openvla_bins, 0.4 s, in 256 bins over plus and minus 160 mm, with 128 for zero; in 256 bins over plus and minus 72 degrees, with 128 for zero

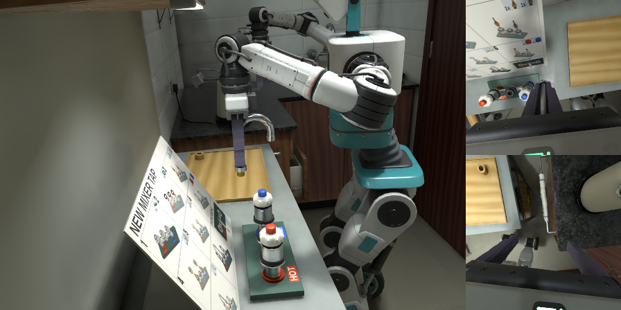R 122 -305 1523, 9 92 37, 20 -38 90, 128. L 16 10 883, 6 92 38, -3 -38 92, 16. Base. Camera 1367, -9 -92 -37

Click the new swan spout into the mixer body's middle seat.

128 128 128 128 128 128 255 151 148 61 128 128 126 15 128 128 128
